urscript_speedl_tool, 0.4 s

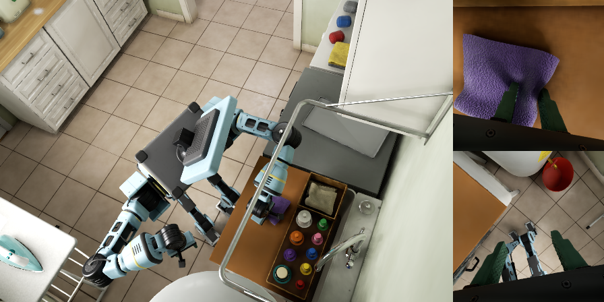R -392 1430 343, 1 100 0, -88 1 -47, 66. L -60 1555 520, 14 97 18, -58 23 -78, 31. Base. Camera 1596, -14 87 48, 99 16 0

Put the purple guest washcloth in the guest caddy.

speedl(in_tool([0.000, 0.000, 0.000, 0.00, 0.00, 0.00]), a=5) # right
rq_move(102) # right
speedl(in_tool([0.000, -0.009, 0.001, 0.15, 0.00, 0.00]), a=5) # left
rq_move(205) # left
set_base([0.000, 0.000, 0.000])
